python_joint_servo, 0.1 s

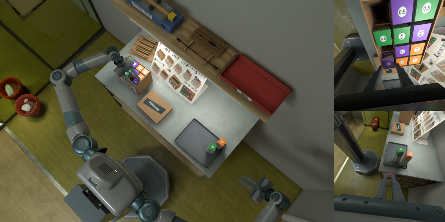R joints 89 78 -80 83 -56 96 -83, 524 -507 263, -2 57 -82, 100 4 0, 16. L joints 92 72 -93 95 118 -76 -68, 565 400 189, 2 -50 -86, 100 4 0, 48. Torso joints 753. Base. Camera 275 -261 1723, 17 22 -96, 68 -74 -5
right.servo_j([1.556, 1.357, -1.388, 1.447, -0.982, 1.676, -1.440])
right.gripper.move(0.016)
left.servo_j([1.598, 1.252, -1.616, 1.666, 2.062, -1.329, -1.184])
left.gripper.move(0.048)
torso.move(0.753)
base.move(0.000, 0.000, 0.000)

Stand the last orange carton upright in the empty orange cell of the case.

left.gripper.move(0.056)
